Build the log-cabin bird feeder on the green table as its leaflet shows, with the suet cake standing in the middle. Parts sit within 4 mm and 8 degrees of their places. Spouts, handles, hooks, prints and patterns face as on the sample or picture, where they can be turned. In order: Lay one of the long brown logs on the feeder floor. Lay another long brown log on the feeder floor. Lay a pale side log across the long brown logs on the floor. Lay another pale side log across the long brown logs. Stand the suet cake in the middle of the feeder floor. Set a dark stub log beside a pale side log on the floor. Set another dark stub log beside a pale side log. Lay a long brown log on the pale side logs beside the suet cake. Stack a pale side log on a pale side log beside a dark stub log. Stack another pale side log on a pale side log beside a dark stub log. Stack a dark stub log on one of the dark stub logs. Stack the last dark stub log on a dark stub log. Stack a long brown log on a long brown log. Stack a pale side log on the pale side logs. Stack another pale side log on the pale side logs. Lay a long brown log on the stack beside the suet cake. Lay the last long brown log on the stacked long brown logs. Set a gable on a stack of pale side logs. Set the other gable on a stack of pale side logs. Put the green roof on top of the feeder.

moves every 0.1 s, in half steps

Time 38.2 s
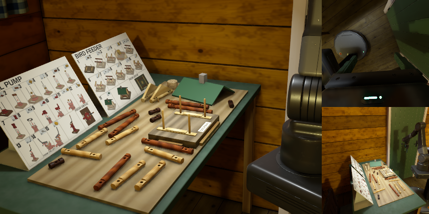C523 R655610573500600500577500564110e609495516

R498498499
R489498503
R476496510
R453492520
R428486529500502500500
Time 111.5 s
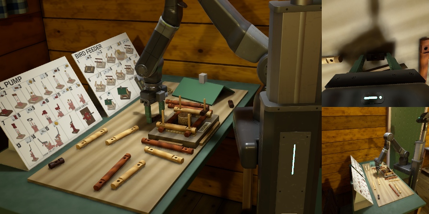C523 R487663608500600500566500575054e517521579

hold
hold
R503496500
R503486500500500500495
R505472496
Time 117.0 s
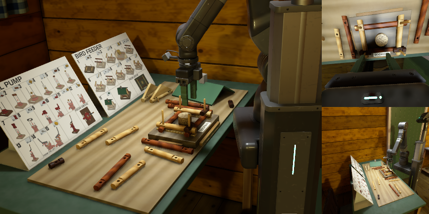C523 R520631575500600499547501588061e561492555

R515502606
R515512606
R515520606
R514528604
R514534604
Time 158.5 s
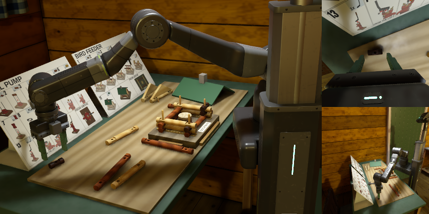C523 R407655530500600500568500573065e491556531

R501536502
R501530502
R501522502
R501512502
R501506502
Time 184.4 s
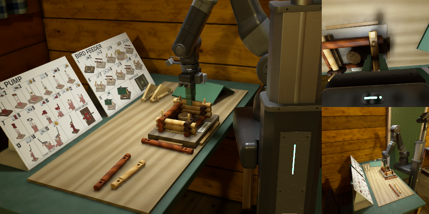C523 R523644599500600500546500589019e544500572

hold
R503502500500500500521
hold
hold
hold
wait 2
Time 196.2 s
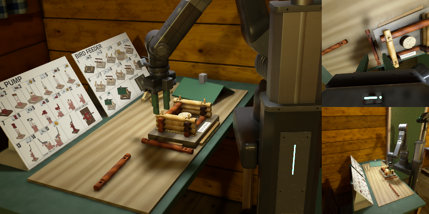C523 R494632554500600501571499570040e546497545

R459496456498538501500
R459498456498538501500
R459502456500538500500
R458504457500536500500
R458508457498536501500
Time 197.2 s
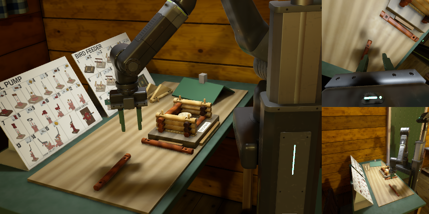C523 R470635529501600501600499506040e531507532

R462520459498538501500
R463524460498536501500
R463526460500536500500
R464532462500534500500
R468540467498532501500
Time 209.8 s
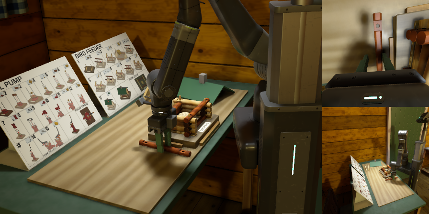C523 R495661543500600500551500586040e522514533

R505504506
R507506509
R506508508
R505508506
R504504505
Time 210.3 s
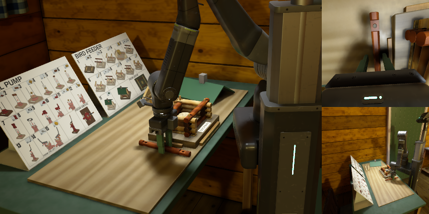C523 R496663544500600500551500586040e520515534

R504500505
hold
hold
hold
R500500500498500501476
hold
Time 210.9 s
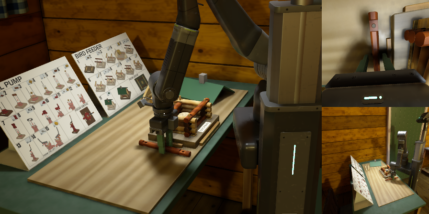C523 R497663545500600500551500586040e520515534

hold
hold
hold
hold
R502490503500500500496
R502476503
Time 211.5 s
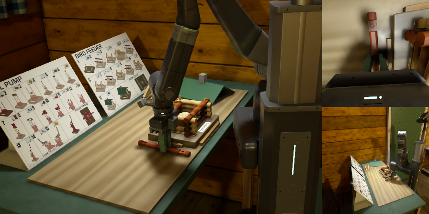C523 R497662545500600500551500586019e521515534

R502458503500506500500
R503440508500516500500
R504434512500524500500
R505440516500530500500
R503446520502534499500
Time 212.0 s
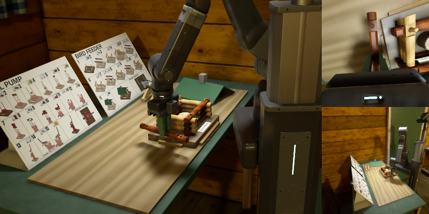C523 R497647547500600500565500576019e534504539

R503450523500536500500
R504452525500538500500
R507452528500538500500
R507452531500536500500
R506456533500536500500
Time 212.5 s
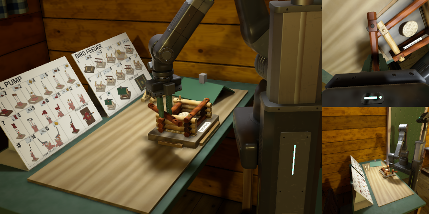C523 R498634554500600500587500549019e547497545

R506458536500536500500
R507460538500536500500
R508464539500536500500
R509466544502536499500
R509470547502536499500
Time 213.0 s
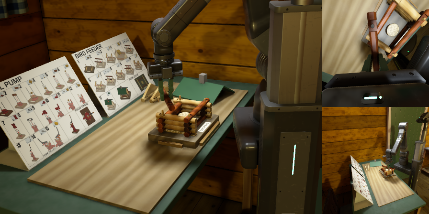C523 R500623565500600500599500515019e557493551

R507474548501536502500
R509482549501536502500
R511488552500536500500
R511500552500536500500
R510516551500536500500
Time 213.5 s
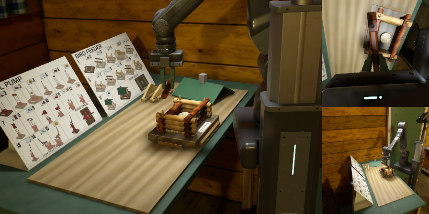C523 R502619579500600500598500480019e560492556

R508530542502534499500
R507542531502532499500
R506546521501526502500
R504542512501516502500
R504532505500508500500
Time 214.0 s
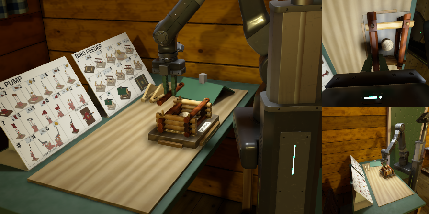C523 R503630586500600500589500455019e550496560

R501522502
R503512500
hold
hold
hold
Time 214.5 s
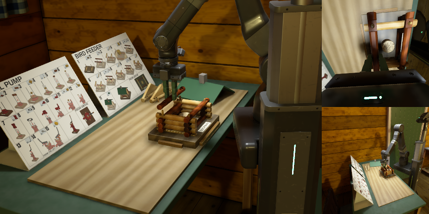C523 R503633587500600500589500454019e547497561

R500506500
R500512500501498502500
R503516500
R503516500
R501518502
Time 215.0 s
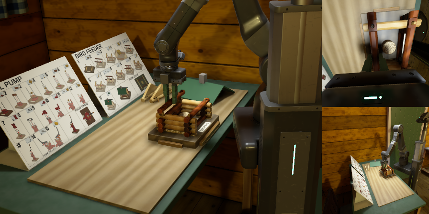C523 R503637587500600501589500455019e544499561

R500518500
R503518500
R503516500
R503512500
R502506499
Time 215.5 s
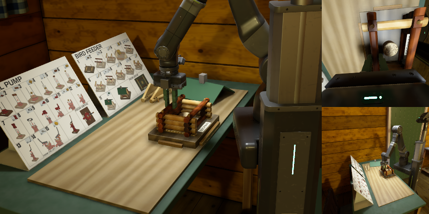C523 R503642587500600501589501455019e539501562

hold
R503500500
hold
hold
R503500500499500498515
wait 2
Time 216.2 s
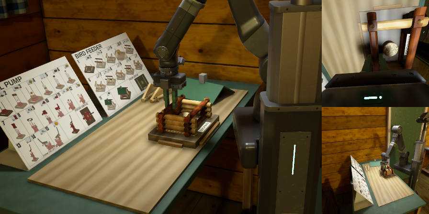C523 R503642587500600500589500455019e539501563

hold
hold
hold
R500490500
R501476502
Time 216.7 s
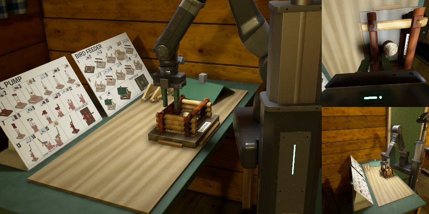C523 R503641587500600500589500455034e539501563

R497462518
R489450547
R483452575
R480466593
R477484603
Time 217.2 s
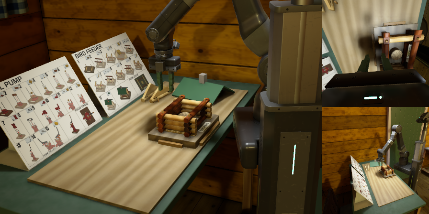C523 R499630604500600499589500455034e545499568

R477494606
R477500606
R477502606
R477506606
R475510604
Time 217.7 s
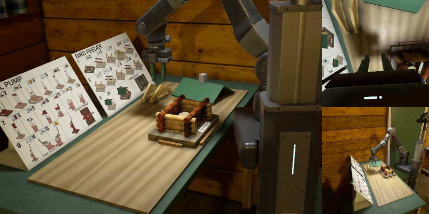C523 R492631634500600499589499455034e538507584

R475514604
R475516604
R476520601
R476524601
R478526594
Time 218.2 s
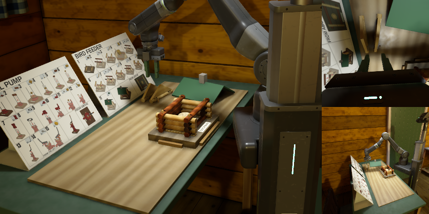C523 R484637663501600499589499455034e530521602

R482528581
R486526560
R491524537
R495518519
R499510508
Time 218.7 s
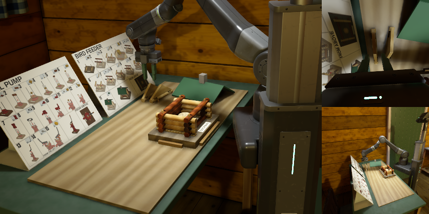C523 R481644675500600499589499455034e525533612

R501504502501502502500
hold
hold
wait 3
R499496496
hold
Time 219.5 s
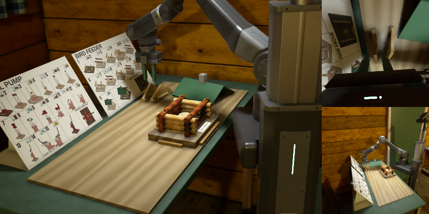C523 R481644675500600500589500454034e525533612

hold
R503498498
hold
R502500499
R500512497
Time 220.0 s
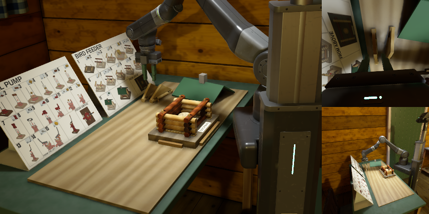C523 R481644675500600500589500454034e525533612

R500526497
R502540499
R502548499
R502540499
R500530497
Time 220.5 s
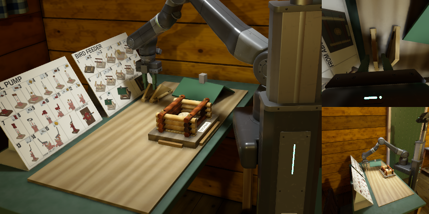C523 R481655675500600500589500454034e522539615

R502516499
R502508499
hold
hold
hold
R503498498500498500475
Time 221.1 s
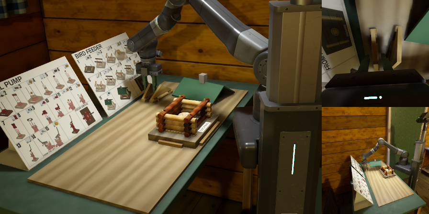C523 R481657675500600500589500454034e522541615

hold
hold
hold
hold
hold
R500490497500500500497
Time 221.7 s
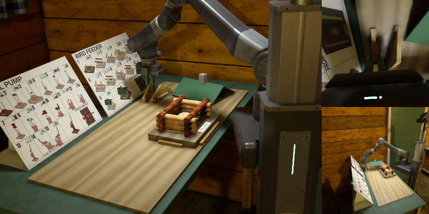C523 R481657675500600500589500455011e522541615

R500478497
R504456492
R507434479
R509426460501492502500
R514434438500478500500
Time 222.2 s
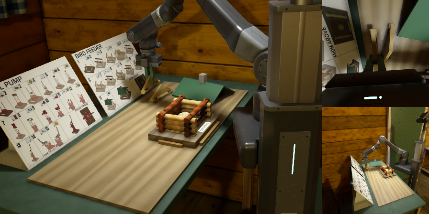C523 R482645671500600500590500457010e526531610

R518446427500470500500
R520456425500468500500
R519464424500466500500
R520468423500464500500
R520470423500464500500
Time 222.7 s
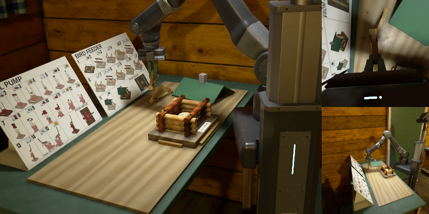C523 R487633650499600500599501488010e533515595

R520472423499464498500
R519474421499464498500
R520476420500464500500
R520476420500466500500
R520478420500466500500
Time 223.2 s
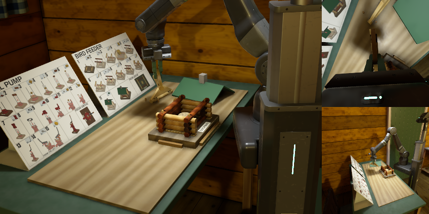C523 R492626628500600500598500522010e541504581

R520482420500464500500
R522482421499464498500
R520484420497464500500
R520486420498464501500
R520488420500466500500
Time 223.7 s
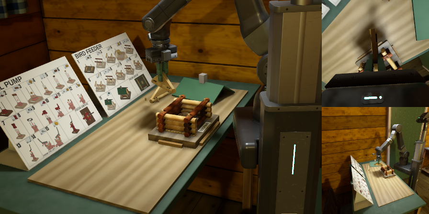C523 R497622606500600500584500554010e550497568

R520488420500466500500
R520492420499464498500
R520494420499464498500
R520498420498466501500
R520502420498466501500
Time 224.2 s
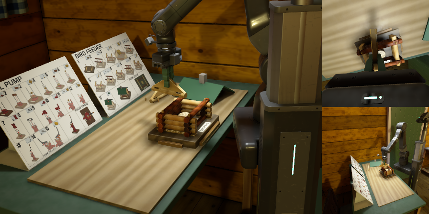C523 R503621583500600500561500579010e559493557

R520510423500470500500
R518518429500478500500
R515524445497488500500
R511526466497494500500
R508522484
